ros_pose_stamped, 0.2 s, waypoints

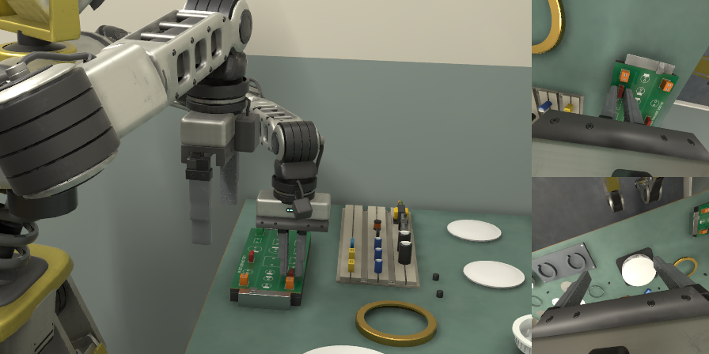R 313 -137 1070, 0 0 -100, 0 100 0, 110. L 346 209 844, 0 0 -100, -100 -7 0, 13. Base. Camera 527 -961 1411, -18 93 -33, 98 20 2
right_pose: {position: {x: 0.3127, y: -0.1373, z: 1.0697}, orientation: {x: 0.000, y: -1.000, z: 0.000, w: 0.000}}
right_gripper: {position: 0.1100}
left_pose: {position: {x: 0.3462, y: 0.2087, z: 0.8442}, orientation: {x: -0.733, y: 0.680, z: -0.001, w: 0.000}}
left_gripper: {position: 0.0129}
base: {forward: 0.0000, left: 0.0000, turn_left: 0.000}

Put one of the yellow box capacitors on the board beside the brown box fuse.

left_pose: {position: {x: 0.3479, y: 0.2116, z: 0.8566}, orientation: {x: -0.733, y: 0.680, z: 0.000, w: 0.000}}
